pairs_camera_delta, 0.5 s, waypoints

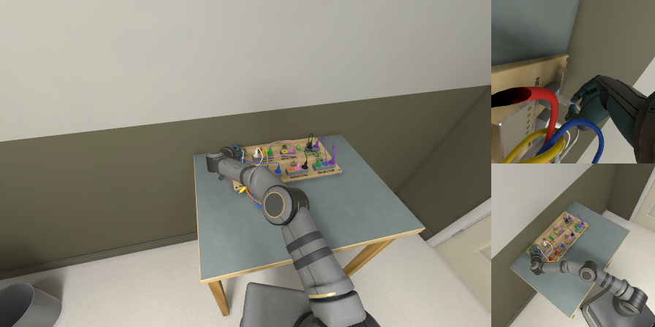R -10 -49 882, 77 8 64, -44 -66 61, 0, tips 12 33 89, 16 46 91, 5 37 57. Base. Camera 655, 0 -70 -71

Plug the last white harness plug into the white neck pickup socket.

position x=+0 y=+3 z=+2 rotation rx=-1.4 ry=+0.1 rz=-0.3 grip=+1 thumb thumb_x=+4 thumb_y=+7 thumb_z=-2 index index_x=+2 index_y=-9 index_z=-3 middle middle_x=+0 middle_y=+1 middle_z=-5 | base forward=+0 left=+0 turn_left=+0.0
